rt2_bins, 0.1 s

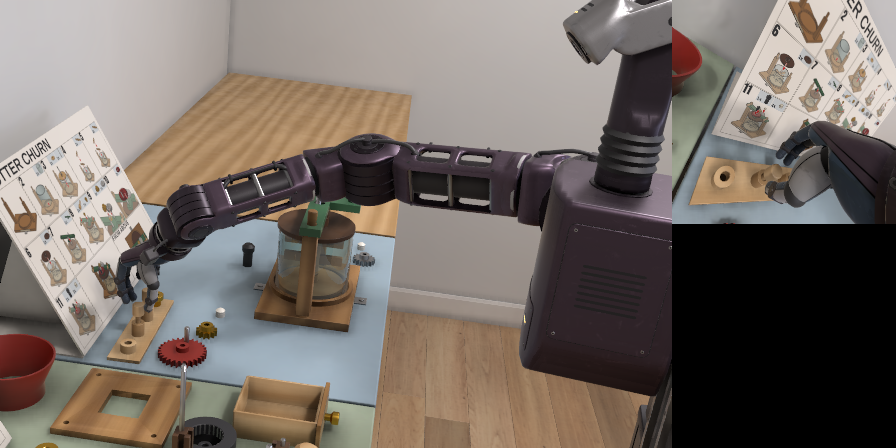R 695 -110 66, 0 -2 -100, 94 -35 1, 28, tips 13 19 104, 20 59 105, 5 60 105, -8 34 56, -18 33 50. Base. Camera 157 967 710, 20 -90 -38, -96 -26 10

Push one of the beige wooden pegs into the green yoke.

0 128 128 126 129 128 129 195 128 128 128 128 127 128 128 128 128 128 128 128 128 128 128 128 128 128
